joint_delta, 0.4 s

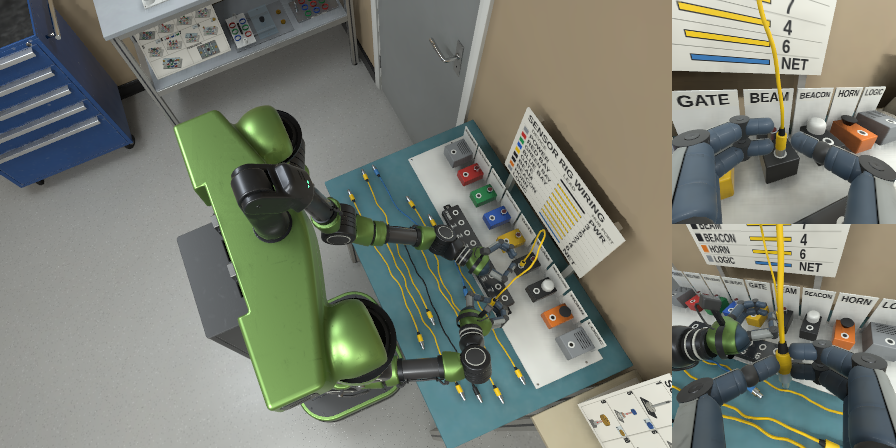R joints 20 -17 116 66 -91 28, 485 -177 1021, 80 33 -50, 39 -92 2, 8, tips 0 -12 126, 12 13 129, -12 12 130. L joints -23 9 59 109 -43 -26, 629 -84 947, 92 -38 -7, -39 -92 -1, 16, tips 0 15 127, 12 -18 131, -12 -17 130. Torso joints 749. Base. Camera 85 -379 2434, 6 40 -92, 92 -39 -11

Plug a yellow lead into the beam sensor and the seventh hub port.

R499500499500501500492t500514491i500486491m500487492 L516307792350507635504t500504503i500500500m500499501 B500500500
